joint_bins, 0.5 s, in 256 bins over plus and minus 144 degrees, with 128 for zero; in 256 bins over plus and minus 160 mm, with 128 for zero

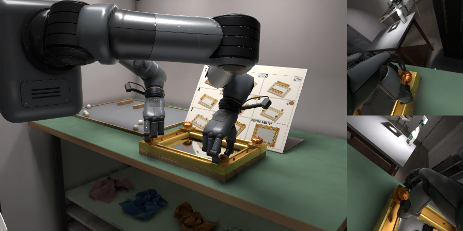R joints 74 56 -84 99 111 -101 -139, 467 -211 50, -1 0 -100, -96 -28 1, 25, tips 17 18 108, 27 75 109, 6 44 75, -13 40 67. L joints 76 63 -89 123 114 -47 -58, 393 45 49, -1 0 -100, 45 89 0, 26, tips 17 -17 108, 27 -75 109, 6 -44 74, -13 -40 67. Torso joints 627. Base. Camera -112 -860 393, 53 81 -25, 84 -55 1

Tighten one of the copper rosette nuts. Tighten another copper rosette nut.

129 127 127 130 124 126 123 66 128 128 128 128 128 128 128 128 128 128 128 128 129 131 125 132 122 134 139 68 128 128 128 128 128 128 128 128 128 128 128 128 128 128 128 128
